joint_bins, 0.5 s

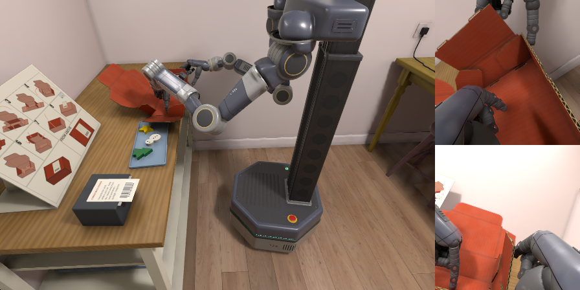R joints 66 -14 -60 119 30 -39 -20, 511 -122 844, 63 37 -69, 76 -8 65, 57, tips 14 -3 125, 15 93 127, 6 44 69, -10 41 62, -22 40 56. L joints 17 55 -52 68 67 -76 -42, 558 12 775, 1 -2 -100, -26 97 -2, 63, tips 17 8 123, 16 -96 126, 7 -44 74, -10 -40 66, -21 -39 59. Torso joints 450. Base. Camera 177 931 1310, 13 -77 -63, -99 -15 -2

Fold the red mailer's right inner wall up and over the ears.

115 131 134 130 136 122 108 130 128 128 128 128 128 128 128 128 129 128 128 128 128 128 128 128 127 128 126 128 129 126 165 128 128 128 128 128 128 128 128 128 128 128 128 128 128 128 128 128 128 128
